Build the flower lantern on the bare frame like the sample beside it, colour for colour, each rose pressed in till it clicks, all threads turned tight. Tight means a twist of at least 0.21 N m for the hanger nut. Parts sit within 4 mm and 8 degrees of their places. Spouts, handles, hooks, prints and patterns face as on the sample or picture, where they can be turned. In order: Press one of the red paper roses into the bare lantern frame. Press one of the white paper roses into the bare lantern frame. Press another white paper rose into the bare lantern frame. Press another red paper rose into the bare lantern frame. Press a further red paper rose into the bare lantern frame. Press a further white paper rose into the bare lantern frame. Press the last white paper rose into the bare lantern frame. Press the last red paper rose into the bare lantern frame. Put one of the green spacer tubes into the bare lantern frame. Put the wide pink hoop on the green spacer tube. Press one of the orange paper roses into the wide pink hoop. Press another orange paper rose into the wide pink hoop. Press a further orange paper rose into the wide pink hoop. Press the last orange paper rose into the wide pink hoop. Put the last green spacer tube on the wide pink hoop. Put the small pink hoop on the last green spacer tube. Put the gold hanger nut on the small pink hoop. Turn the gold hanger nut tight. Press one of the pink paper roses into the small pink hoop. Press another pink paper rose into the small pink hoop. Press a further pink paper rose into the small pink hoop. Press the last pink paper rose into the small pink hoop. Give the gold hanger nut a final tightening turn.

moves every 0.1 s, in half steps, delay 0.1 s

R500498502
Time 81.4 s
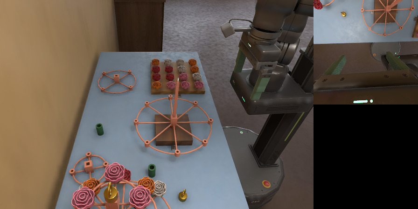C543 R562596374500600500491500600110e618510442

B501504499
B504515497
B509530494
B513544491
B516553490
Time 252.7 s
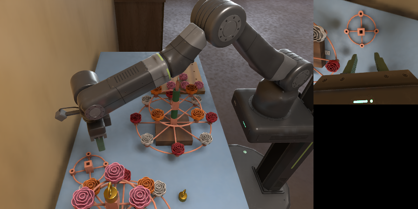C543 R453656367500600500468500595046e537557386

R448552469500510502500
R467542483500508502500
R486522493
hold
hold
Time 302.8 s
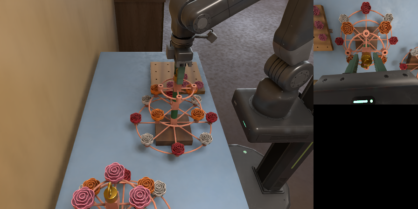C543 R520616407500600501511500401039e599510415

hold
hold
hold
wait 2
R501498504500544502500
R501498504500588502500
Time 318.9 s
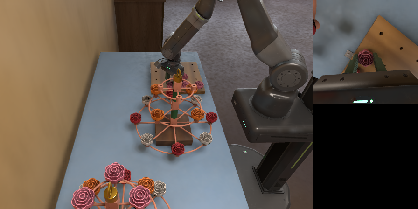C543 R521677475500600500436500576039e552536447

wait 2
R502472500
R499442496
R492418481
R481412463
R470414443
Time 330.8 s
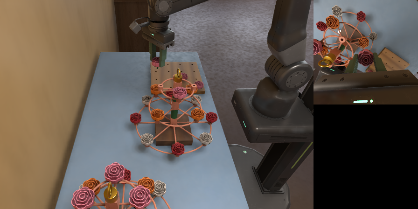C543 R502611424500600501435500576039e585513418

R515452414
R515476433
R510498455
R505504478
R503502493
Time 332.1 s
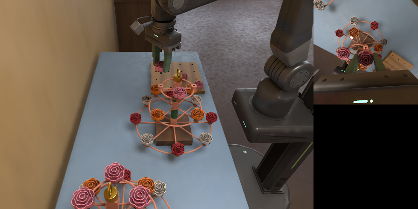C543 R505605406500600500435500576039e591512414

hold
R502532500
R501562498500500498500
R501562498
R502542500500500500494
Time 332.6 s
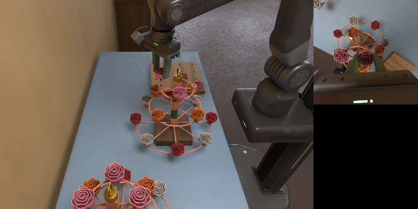C543 R505613406501600500435500576039e588513413

R502528501
R502522501
R502516501
R502510500
R502512500
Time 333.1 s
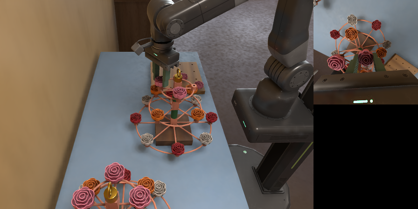C543 R505620406501600500435500576037e584514412

R502516500
R502524500
R502532500
hold
R502532500500502500490
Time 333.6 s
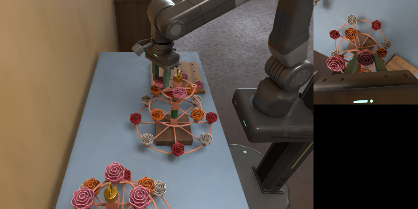C543 R505620406500600500435500576041e584514412

hold
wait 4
R502516500
R502502500500500498510
R502500500
hold
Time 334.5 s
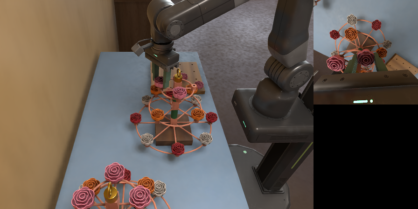C543 R505620406501600500436500577042e584514412

hold
hold
hold
hold
hold
R500494502
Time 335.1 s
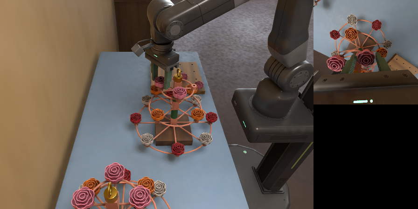C543 R505620406501600500436500577052e584514412

R500472502
R501452506
R505460538
R507488574
R508518595
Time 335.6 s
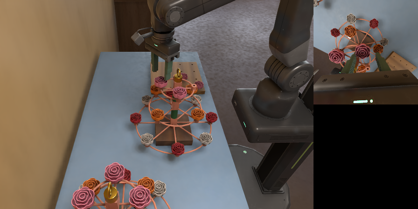C543 R505613411501600500436500577052e587513414

R511540598
R524554593
R535558588
R548558583
R557558577
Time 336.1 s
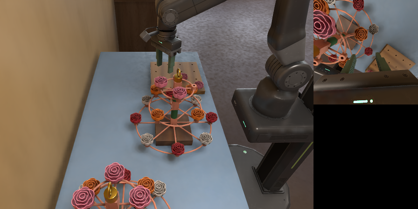C543 R511625436501600499436501577052e585513421

R564558569
R569556566
R574556563
R575556558
R575558556
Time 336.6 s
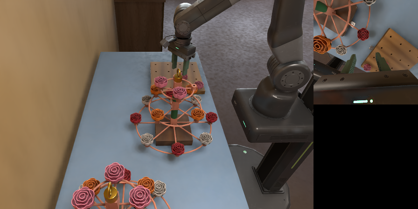C543 R528641454501600499436501577052e585514428

R575558556
R575558556
R574560554
R570564553
R564564546
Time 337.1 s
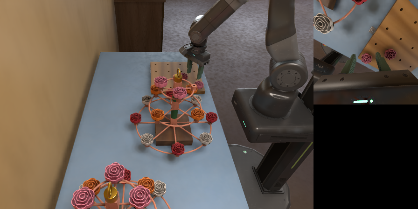C543 R548657469500600499436501577052e580516438

R547556532500498500500
R527544518
R512526507
hold
R502498500
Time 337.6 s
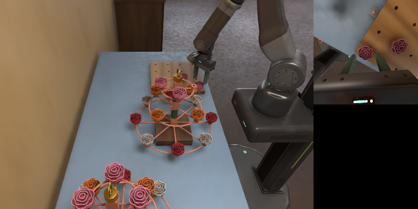C543 R557669476500600499435501576052e571523450

R502498500
R502502500502500500497
R500516498
R500530498502502501500
R500534498500500502497
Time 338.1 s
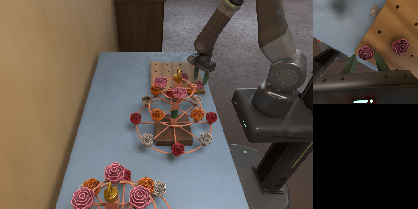C543 R557671476501600500435500576049e570524450

R500528498500500502500
R500518500500500500497
R502510500500500500500
R502504500500500500497
hold
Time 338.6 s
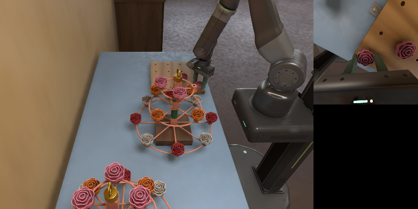C543 R557677476500600500436500576043e564529453

hold
R500500498500500502497
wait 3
R502500500
hold
hold
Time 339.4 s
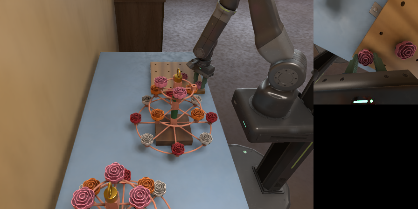C543 R557677476499600500435499576039e564529454

hold
R501472498
R501442496
R496418482500500500500
R489408463
R483408444
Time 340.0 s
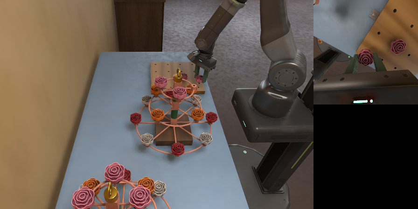C543 R556664474500600500436499576039e574521447

R480416431
R478422423
R475424422
R475426420
R472428418
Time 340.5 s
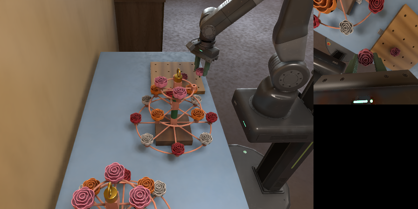C543 R550642455500600501436499576039e597510428

R472428418
R472428418
R472428418
R472428418
R472428416
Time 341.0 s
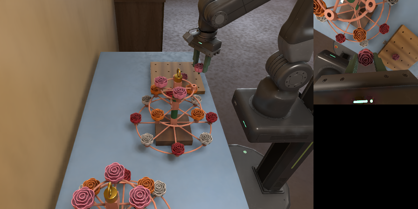C543 R543622433500600501436499576039e614507422

R470430417
R470434417
R473442420
R478462433
R482484451
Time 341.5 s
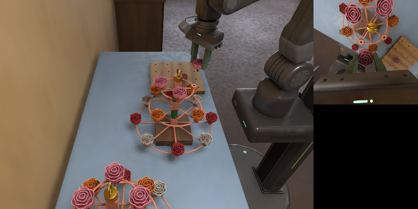C543 R536605411499600501436499576039e620507422

R490496474
hold
hold
hold
R500500500
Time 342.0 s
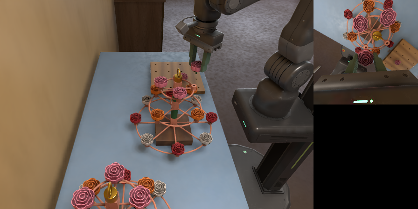C543 R534604407500600500436500576039e618507421

hold
R498500500
hold
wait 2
R502534500
R502564500500500498500
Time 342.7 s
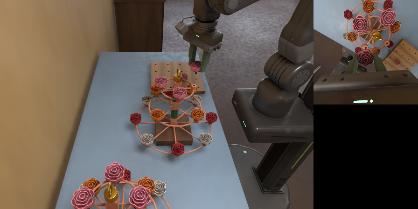C543 R534605407499600500436500576039e617507421

R500562502
R500542502500500500494
R502530501
R502524500
R500516500
